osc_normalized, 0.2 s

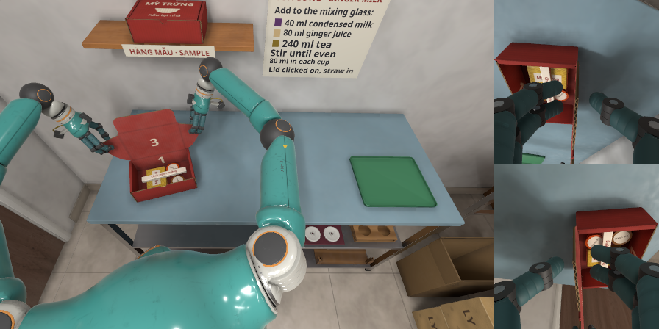R 633 -143 185, 0 38 -92, -100 1 1, 26, tips 0 -22 145, 12 22 146, -12 21 146. L 632 157 182, -1 -38 -92, 100 1 -2, 27, tips 0 22 145, 12 -22 146, -12 -21 146. Base. Camera -47 -132 833, 57 -19 -80, -29 -96 2

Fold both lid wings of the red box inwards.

[0.002, 0.018, -0.036, 0.000, 0.002, 0.009, 0.67, 0.000, 0.000, 0.000, 0.000, 0.000, 0.000, 0.000, 0.000, 0.000, -0.002, -0.014, -0.032, 0.000, 0.001, -0.008, 0.66, 0.000, 0.000, 0.006, 0.000, 0.000, 0.000, 0.000, 0.000, 0.000, 0.000, 0.000, 0.000]
